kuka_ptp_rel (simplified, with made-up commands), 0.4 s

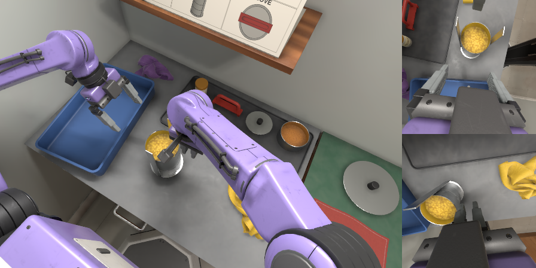R joints 137 -4 53 90 -15 -74 79, 434 67 179, 0 0 -100, 10 -100 0, 18. L joints 142 83 52 120 -29 -99 -18, 411 271 223, 4 -43 -90, -100 -9 0, 94. Torso joints 683. Base. Camera 219 -79 798, 40 22 -89, 55 -84 4

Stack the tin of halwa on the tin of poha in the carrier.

R: PTP_REL {A1 0.29, A2 4.72, A3 -7.07, A4 1.40, A5 0.06, A6 2.42, A7 3.26}
L: GRIP(94.0)
